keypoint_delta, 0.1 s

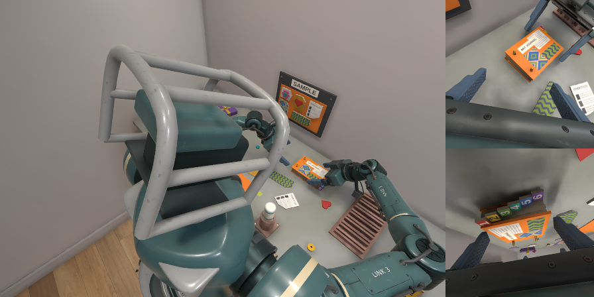R 358 733 526, -46 73 51, -74 0 -67, 110. L 238 691 608, 68 71 -16, -22 0 -97, 110. Base. Camera 774, -3 73 68, 100 4 0

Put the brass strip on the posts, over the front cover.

R502494497 L500500500 B500500500
